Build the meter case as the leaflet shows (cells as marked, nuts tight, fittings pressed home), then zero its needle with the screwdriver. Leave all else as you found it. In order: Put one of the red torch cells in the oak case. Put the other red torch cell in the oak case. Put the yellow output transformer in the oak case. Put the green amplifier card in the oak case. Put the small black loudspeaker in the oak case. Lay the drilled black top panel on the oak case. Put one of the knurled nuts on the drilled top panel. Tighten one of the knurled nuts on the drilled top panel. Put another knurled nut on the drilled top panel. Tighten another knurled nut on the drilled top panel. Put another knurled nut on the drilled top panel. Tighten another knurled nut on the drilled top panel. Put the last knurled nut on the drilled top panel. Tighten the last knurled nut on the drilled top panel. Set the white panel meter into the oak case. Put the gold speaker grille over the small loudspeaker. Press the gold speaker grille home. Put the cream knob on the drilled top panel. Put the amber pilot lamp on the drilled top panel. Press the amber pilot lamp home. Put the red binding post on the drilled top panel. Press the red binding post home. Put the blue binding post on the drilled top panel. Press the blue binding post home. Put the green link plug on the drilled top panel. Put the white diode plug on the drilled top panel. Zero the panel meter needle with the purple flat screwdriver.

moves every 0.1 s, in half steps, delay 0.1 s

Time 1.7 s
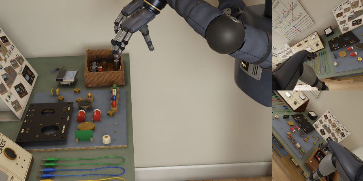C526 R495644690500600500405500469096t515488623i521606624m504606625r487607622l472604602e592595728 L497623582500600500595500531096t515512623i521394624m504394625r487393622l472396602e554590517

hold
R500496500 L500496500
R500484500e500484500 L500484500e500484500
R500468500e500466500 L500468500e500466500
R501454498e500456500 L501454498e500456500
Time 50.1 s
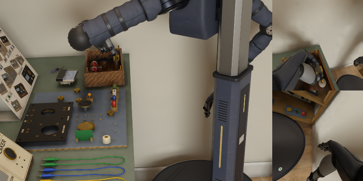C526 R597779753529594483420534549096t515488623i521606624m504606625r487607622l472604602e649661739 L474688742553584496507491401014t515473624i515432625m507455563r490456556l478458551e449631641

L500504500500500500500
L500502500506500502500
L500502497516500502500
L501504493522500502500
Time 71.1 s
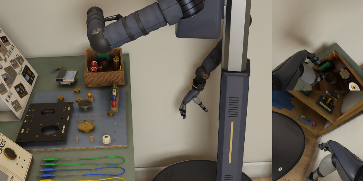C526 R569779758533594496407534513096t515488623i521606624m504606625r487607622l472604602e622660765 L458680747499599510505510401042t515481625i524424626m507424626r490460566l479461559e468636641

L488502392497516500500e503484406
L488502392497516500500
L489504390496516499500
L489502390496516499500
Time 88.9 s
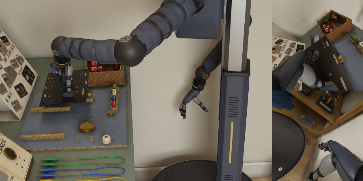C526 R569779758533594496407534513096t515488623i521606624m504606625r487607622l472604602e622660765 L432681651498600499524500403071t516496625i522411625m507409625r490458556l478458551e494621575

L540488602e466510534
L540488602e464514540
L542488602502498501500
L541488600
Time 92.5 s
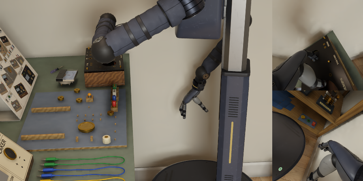C526 R569779758533594496407534513096t515488623i521606624m504606625r487607622l472604602e622660765 L463686729493600498526500403072t515496625i524411626m507409625r490457556l478458551e471639626

hold
L502504501t501472498i501511500m498514498
L502502501t500491500i500504500m499505500
L502500501t500501500i500499500m500499500
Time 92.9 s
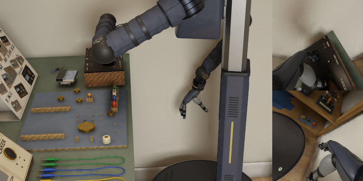C526 R569779758533594496407534513096t515488623i521606624m504606625r487607622l472604602e622661765 L463686729493600498526500404072t515497625i524411626m506409625r490457556l478458551e471639626

Lt500502500i500498500m500498500
L500496500t500503500i501496500m500497500
L500486500t500503500i501495500m500496500
L500472500t500504500i500495500m500496500r500502504l501502503
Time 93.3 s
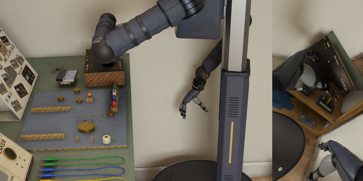C526 R569779758533594496407534513096t515488623i521606624m504606625r487607622l472604602e622661765 L463685729493600498526500403080t515501625i524407626m506405625r490457556l478458551e470638627

L500466500i500496500l500501503
L498468499r500502507l501502505
L500478500i500499500r500500504l500501503
Lr500500503
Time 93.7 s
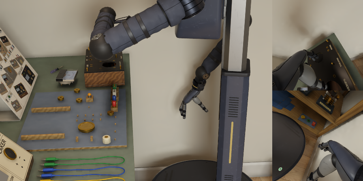C526 R569779758533594496407534513096t515488623i521606624m504606625r487607622l472604602e622661765 L463679729493600498526500403086t515504625i524403626m506403625r490459561l478460555e469636627

Lr500500502l501501503
Lr500500502
L499502494500502500500t500497500i500503500m500504500r500501503l501500503
L503502470500512500500t500489500i500511500m500512500
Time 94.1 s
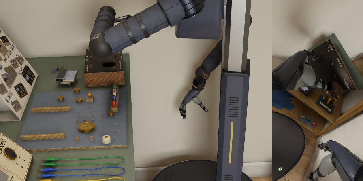C526 R569779758533594496407534513096t515488623i521606624m504606625r487607622l472604602e622661765 L463679729493600497526499403086t515504625i524403626m506403625r490459564l479461558e469636627

L506504441500524497500i500511500m500512500l500500501
L507504422500532497500t500490500i500511500m500512500
L507504417500536497500t500490500i500511500m500512500
L508506415500538497500t500490500i500511500m500512500
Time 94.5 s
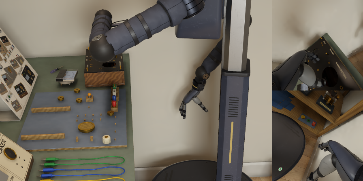C526 R569779758533594496407534513096t515488623i521606624m504606625r487607622l472604602e622661765 L464680716493600498508499400061t515492625i524416626m506417625r490460566l479461560e470633616

L508506415498538499500t500491500i500512500m500511500e521468425
L508506415498538499500t500491500i500506500m500505500e524472430
L507504417498538496500t500499500i500502500m500501500
L508506415498538496500t501492499i499505499m500506499r500500499l500500499
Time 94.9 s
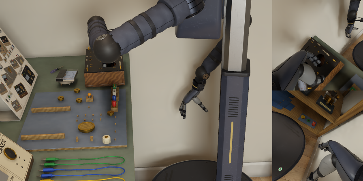C526 R569779758533594496407533513096t515488623i521606624m504606625r487607622l472604602e622661765 L466681698494600500479498402038t515481625i524428626m506428625r490460566l479461560e475628599

L505504415500536497500t500497500i500502500m500502500r500500501l501500500
L505506415500536497500t501492499i499505499m500504499r500499500l500500499
L508506415497538498500t501483496i499508498m500506498r500499498l500499498
L508506415497538498500t499500500i500499500m500498500r500499500l500500501
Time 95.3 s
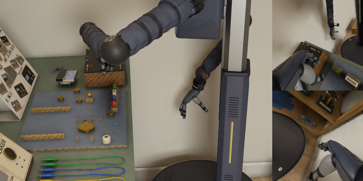C526 R569779758533594496407534513096t515488623i521606624m504606625r487607622l472604602e622661765 L468682677496600501450498413024t516472624i523433625m506433624r490459565l479461559e484624585

L505506415497538498500t499504501r500500501l500500501
L505506415498538496500
L507506417500538497500e524484473
L508506415498536499500e522480474
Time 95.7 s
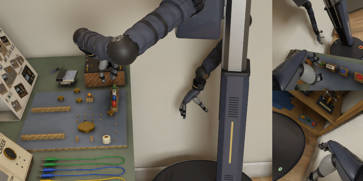C526 R569779758533594496407534513096t515488623i521606624m504606625r487607622l472604602e622660765 L469683659498600501428499430031t515476625i523430625m506430625r490459566l478461560e490621578

L508506415497536498500
L508506415497538498500
L505506415498538499500
L506506418498536499500
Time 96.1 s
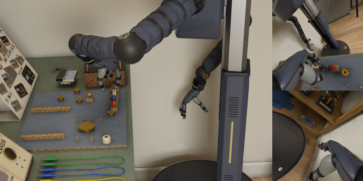C526 R569779758533594496407534513096t515488623i521606624m504606625r487607622l472604602e622660765 L471684641499600501412500453031t515476625i524430625m506430625r490459566l478461560e495618573

L506508424497534498500
L504516442497526498500
L501522466498516499500
L499516484
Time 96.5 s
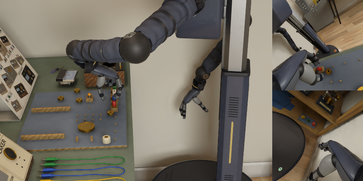C526 R569779758533594496407533513096t515488623i521606624m504606625r487607622l472604602e622660765 L472687629500600501405500469031t515476625i524430625m506430625r490459566l478461560e498617571

L501506496
hold
hold
L498522499
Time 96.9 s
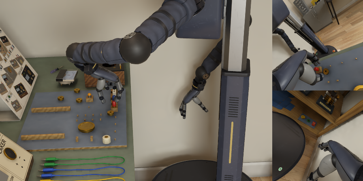C526 R569779758533594496407534513096t515488623i521606624m504606625r487607622l472604602e622660765 L472688628500600500404500471031t515476625i524430625m506430625r490459566l478461560e499617570

L500544497
L500548497497500500500
L500540497
L500534500
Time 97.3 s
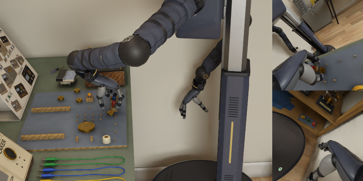C526 R569779758533594496407534513096t515488623i521606624m504606625r487607622l472604602e622660765 L472696627500600499404500471031t515476625i524430625m506430625r490459566l478461560e498620572

L500528500e494504505
L500516500
hold
hold
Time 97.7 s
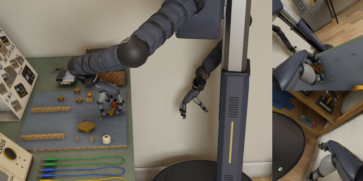C526 R569779758533594496407533513096t515488623i521606624m504606625r487607622l472604602e622661765 L472701627500600499404500471031t515476625i524430625m506430625r490459566l478461560e497621573

Lt500490500i500508500m500508500
Lt500488500i500512500m500512500
Lt500494500i500512500m500512500
Li500501500m500501500
Lt501490497i499502499m499502498r500500499l501500499
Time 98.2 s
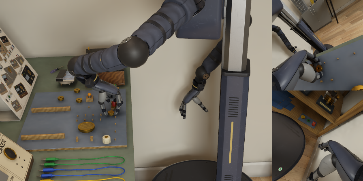C526 R569779758533594496407533513096t515488623i521606624m504606625r487607622l472604602e622661765 L472701627500600499404500471018t514471625i524438626m507437626r490459566l478461560e497621573

Lt502481494i499504498m499504497r500500497l501500497
Lt503476492i499509497m499509496
Lt502479493r500500497
L500486500500500500500i498511496m500511495r500500497l501500497
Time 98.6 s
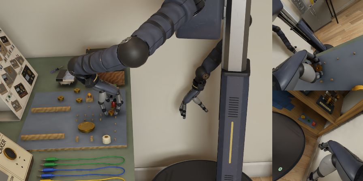C526 R569779758533594496407533513096t515488623i521606624m504606625r487607622l472604602e622661765 L472701627500600499404500471017t515468624i524436626m506436625r490459564l479461557e497621573

L500456503r500500497
L500434513500498500500t502483494i498509497m500510496r500500497
L503430525500494500500t501485495i499506498m500508497r500500497l500500498
L506442535500484500500l500500498
